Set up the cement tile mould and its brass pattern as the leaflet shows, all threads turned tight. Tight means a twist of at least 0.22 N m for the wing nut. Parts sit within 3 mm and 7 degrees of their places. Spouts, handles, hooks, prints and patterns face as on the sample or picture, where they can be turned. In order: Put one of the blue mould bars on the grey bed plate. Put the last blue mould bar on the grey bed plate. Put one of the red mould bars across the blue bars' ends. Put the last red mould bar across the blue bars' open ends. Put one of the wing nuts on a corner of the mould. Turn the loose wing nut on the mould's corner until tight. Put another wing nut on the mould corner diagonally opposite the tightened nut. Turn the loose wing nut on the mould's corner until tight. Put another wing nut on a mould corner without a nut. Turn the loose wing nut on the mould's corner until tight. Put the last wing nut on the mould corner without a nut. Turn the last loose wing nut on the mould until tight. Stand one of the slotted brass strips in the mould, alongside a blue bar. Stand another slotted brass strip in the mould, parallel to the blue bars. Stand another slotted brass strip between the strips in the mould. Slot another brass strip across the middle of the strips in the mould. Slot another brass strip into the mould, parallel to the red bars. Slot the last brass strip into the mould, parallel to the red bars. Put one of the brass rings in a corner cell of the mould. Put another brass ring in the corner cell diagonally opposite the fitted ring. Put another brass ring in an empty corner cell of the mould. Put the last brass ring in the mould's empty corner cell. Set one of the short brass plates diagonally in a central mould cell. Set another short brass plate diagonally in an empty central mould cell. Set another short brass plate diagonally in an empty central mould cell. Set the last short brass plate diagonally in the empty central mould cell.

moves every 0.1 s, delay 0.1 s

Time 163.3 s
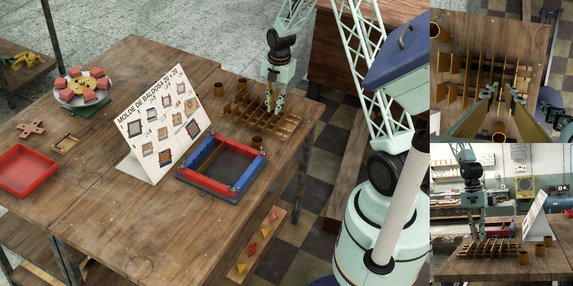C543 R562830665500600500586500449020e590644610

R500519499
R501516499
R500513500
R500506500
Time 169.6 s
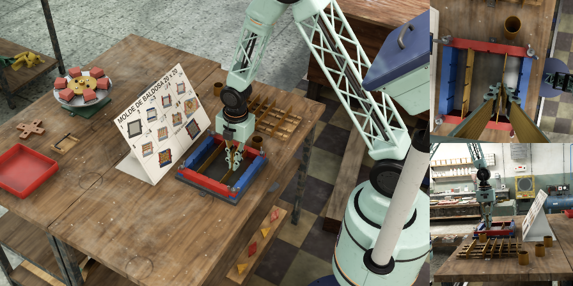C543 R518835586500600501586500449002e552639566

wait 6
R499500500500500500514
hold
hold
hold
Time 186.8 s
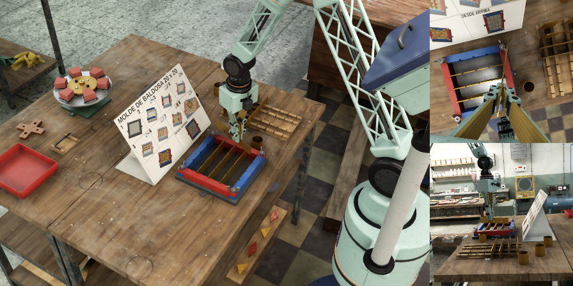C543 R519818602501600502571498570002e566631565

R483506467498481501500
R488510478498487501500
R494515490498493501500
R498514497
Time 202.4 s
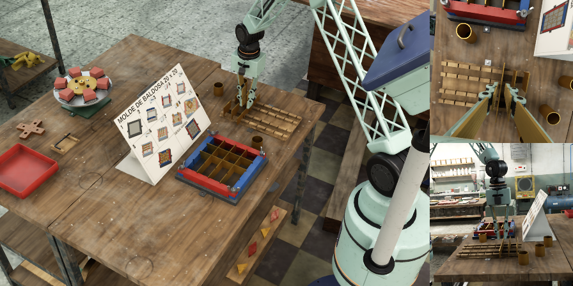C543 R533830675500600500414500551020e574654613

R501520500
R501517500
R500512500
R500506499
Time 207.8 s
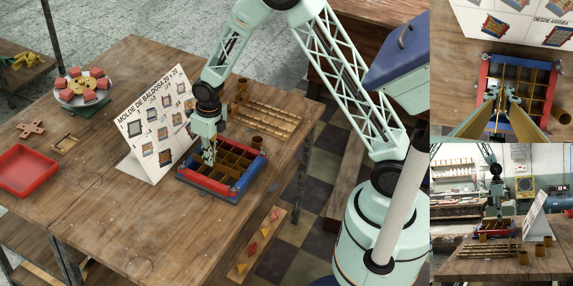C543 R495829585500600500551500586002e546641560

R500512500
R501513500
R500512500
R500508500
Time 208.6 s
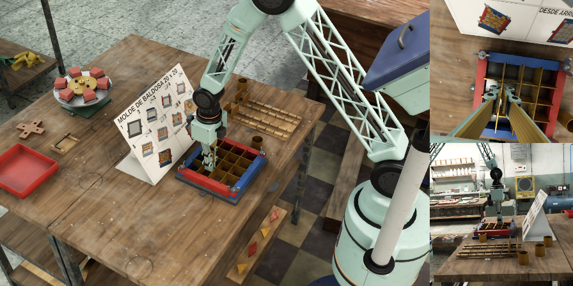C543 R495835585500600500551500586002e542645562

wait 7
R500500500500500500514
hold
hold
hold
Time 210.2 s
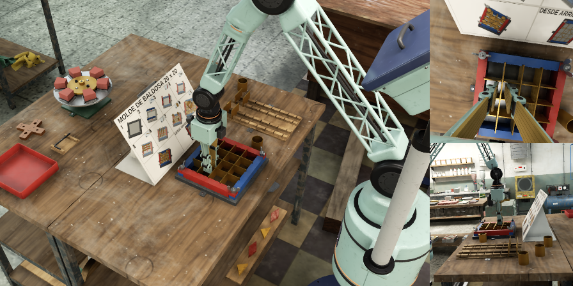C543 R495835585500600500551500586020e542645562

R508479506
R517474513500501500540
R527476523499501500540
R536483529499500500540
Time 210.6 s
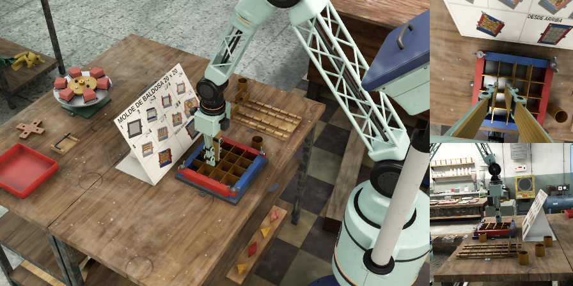C543 R502825590500600500552500586032e552638563

R540492533500500499539
R541496534
R541499533
R541501534
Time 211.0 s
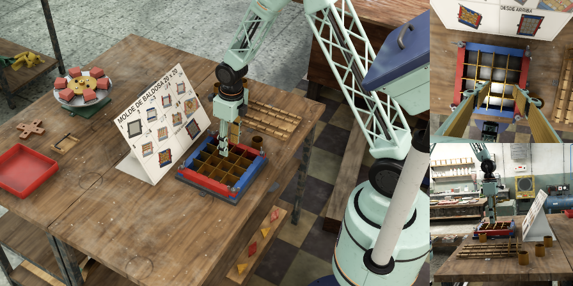C543 R516823602499600499552501586071e561635569

R541501534
R541500534501501499500
R539501532
R536502530
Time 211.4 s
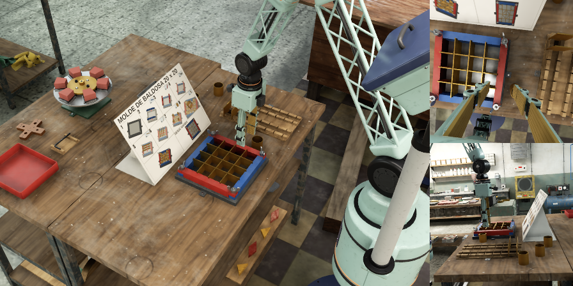C543 R534823618498600499552502585071e574633581

R527505522
R516508513
R507509505
R503506502
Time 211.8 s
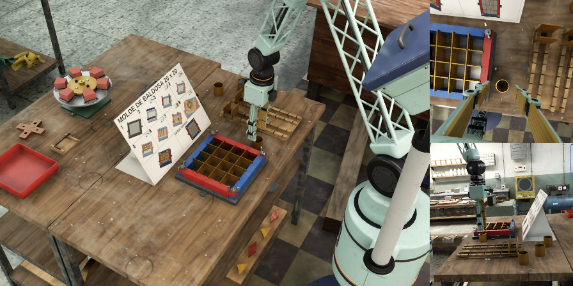C543 R542825624499600499552501585071e577635586

hold
hold
R500502500
R501510500
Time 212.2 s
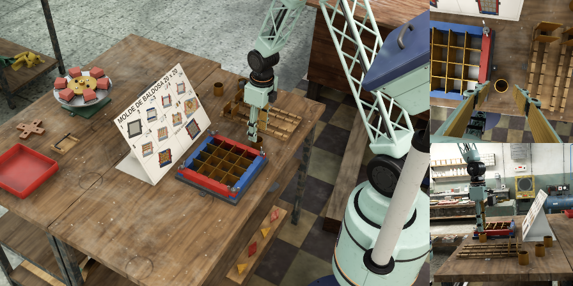C543 R543826624500600500552500585071e576635586

R501519500
R501522501
R501519501
R501511500
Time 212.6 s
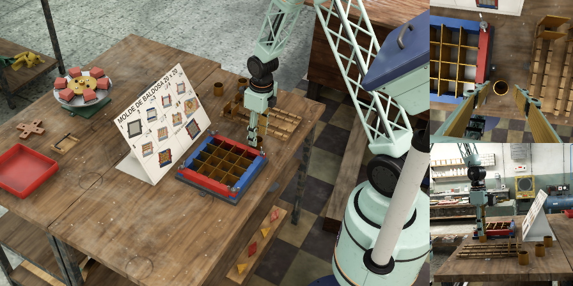C543 R543834625500600500552500585071e572640591

hold
hold
R500499500500500500464
R500500500
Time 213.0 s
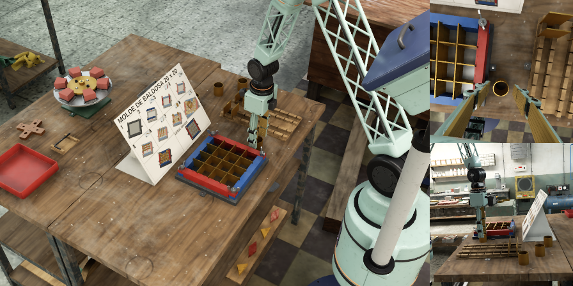C543 R543835625500600500552500585071e571641592

hold
hold
hold
hold
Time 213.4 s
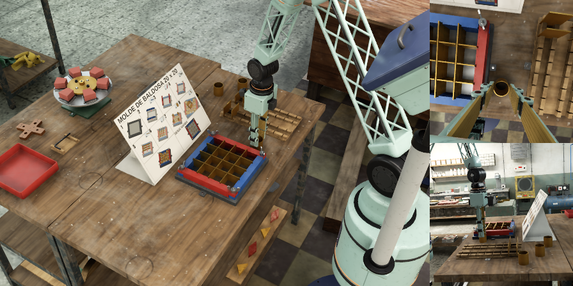C543 R543835625500600500552500585045e572641592

hold
hold
R500490500
R500479499
R499463495
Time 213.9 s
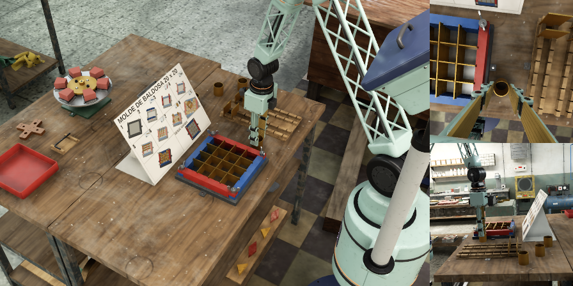C543 R543833625500600500552500585045e572640591

R496455490
R492456479
R488465468
R484481458500499499500
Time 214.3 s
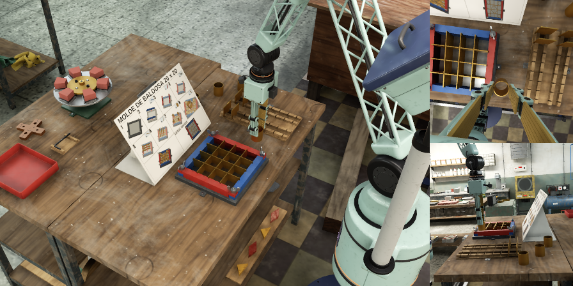C543 R540814617500600501552499585045e581627574

R483492453
R485505460
R490511472
R495515485497499501500
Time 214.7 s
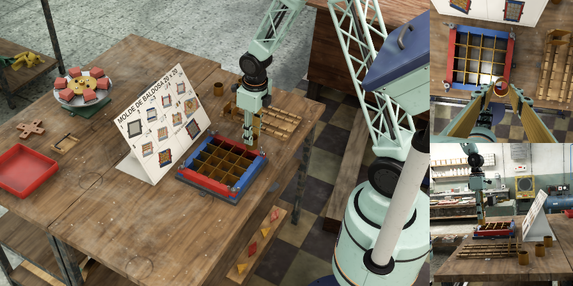C543 R535814601501600502552497586045e576625565

R498515495
R500511500
R500506500
hold
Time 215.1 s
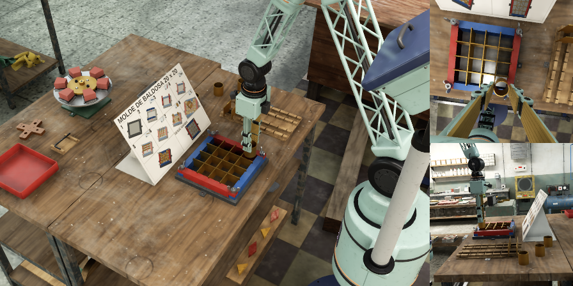C543 R534819600501600500551500586045e573628568

R500500500
hold
hold
R500502500
R500504500
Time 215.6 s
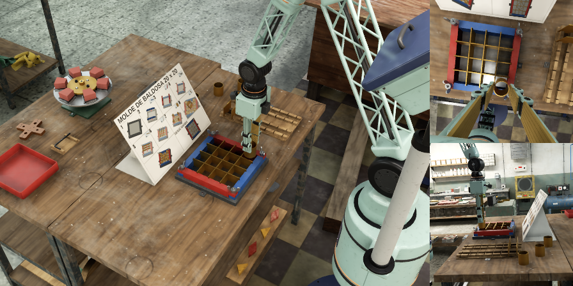C543 R534819599500600500551500586045e573628568

R500505500
R500505500
R498504499
R497503499
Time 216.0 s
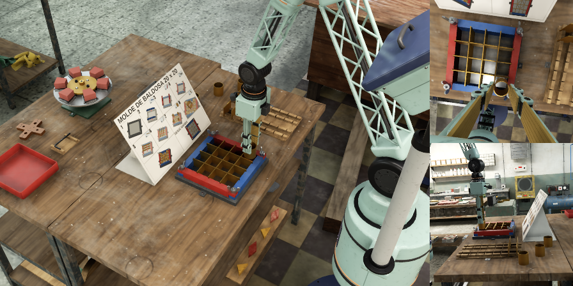C543 R534821600500600500551500586045e571629569

R497503499
R499505500499500500500
R500508500
R501509501
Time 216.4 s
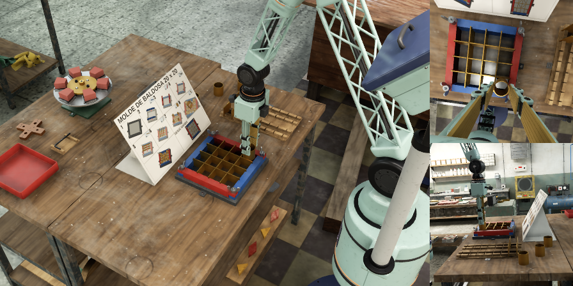C543 R533823599501600499551500586045e569631570

R501511500
R501512500
R501511500
R500509500
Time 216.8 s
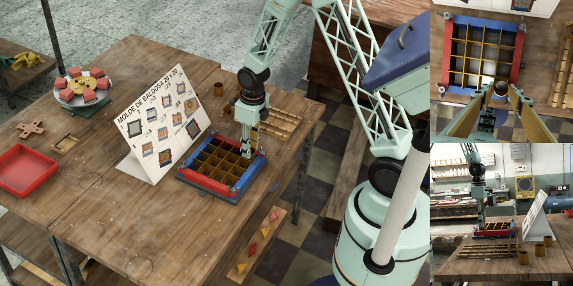C543 R534828599501600499551500586045e566634573

R500506500
hold
R500501500
hold
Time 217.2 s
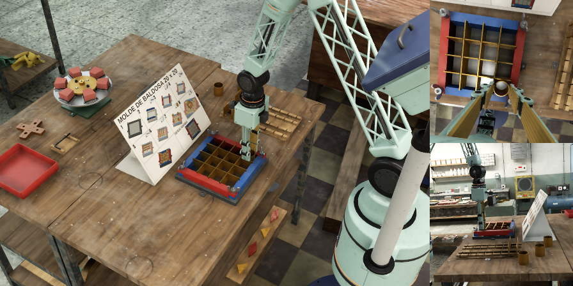C543 R534830599501600499551500586045e565635574

hold
R500500500
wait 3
R500500500500500500511
hold
hold
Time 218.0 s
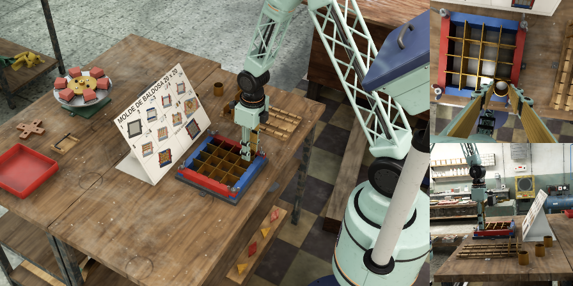C543 R534830599501600499551500586056e565635574

hold
R500497500
R500489501
R500482505500500500514
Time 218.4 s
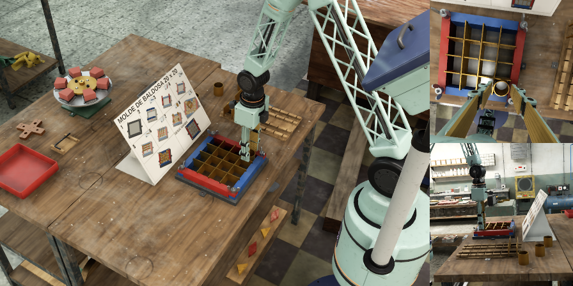C543 R534828600501600499551500586056e566634573

R500483516
R500489529
R499496544
R500499553
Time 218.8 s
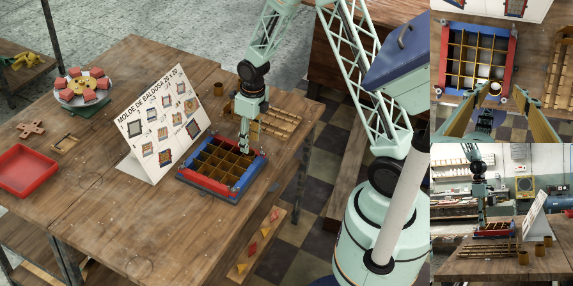C543 R533823610500600499551501586070e571632576

R499500558501501500500
R499500559
R499500558
R499501559
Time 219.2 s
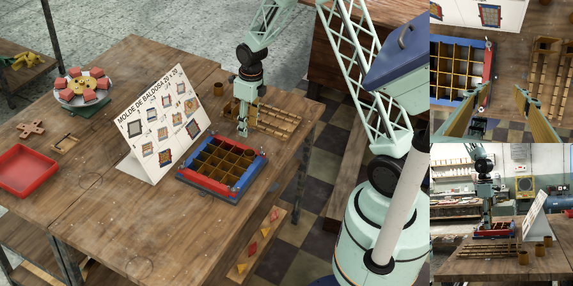C543 R533823634500600498552502586070e573638589

R500501559
R500501559
R499501558
R499500558
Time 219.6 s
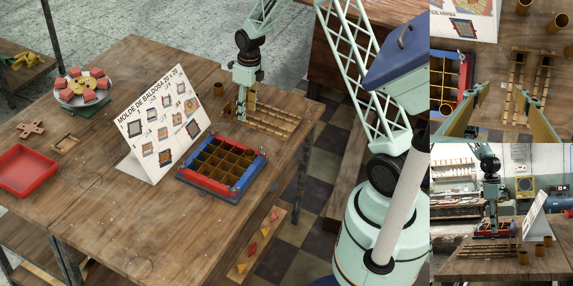C543 R533823655500600497552502586070e574643599

R499500559
R499500559
R499501559
R499501559
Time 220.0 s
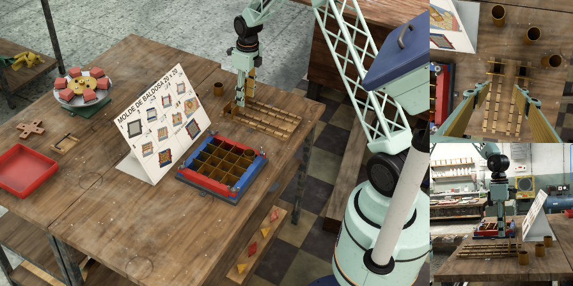C543 R532823679501600498552502586070e576652611

R499501559
R499501559
R498501559
R499501558503501501500
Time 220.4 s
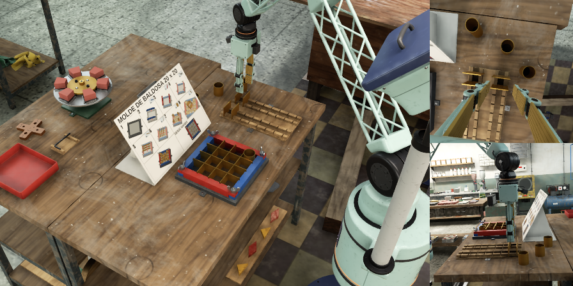C543 R532823706501600497552502586070e576666626

R498502554
R499504545
R499508530
R499510515
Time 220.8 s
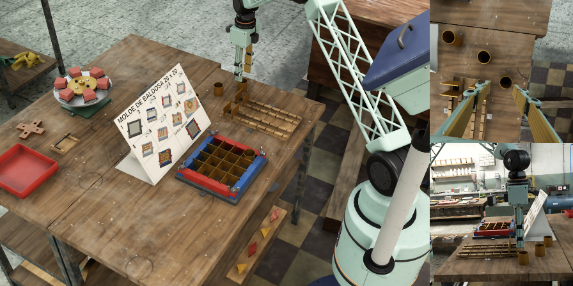C543 R531824724500600498552502585070e577678636

R499506506
R499504502
hold
hold
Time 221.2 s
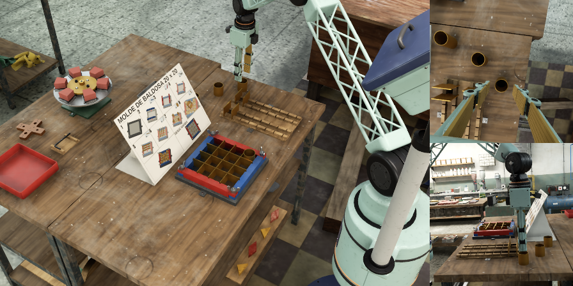C543 R531826726500600500552500585070e576679637

hold
R500509500
R500518500
R500523500
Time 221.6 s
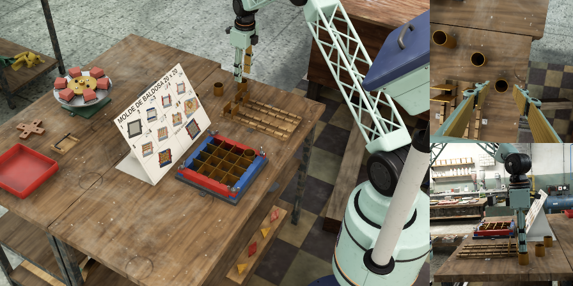C543 R531830725500600500552500585070e576681638

R500518500
R500510500
hold
hold
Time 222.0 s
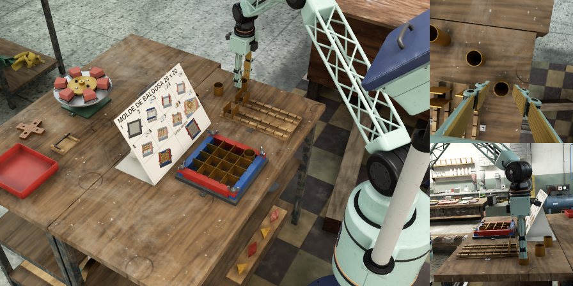C543 R531835725500600500552500585070e575683639

R500499500500500500464
hold
hold
hold
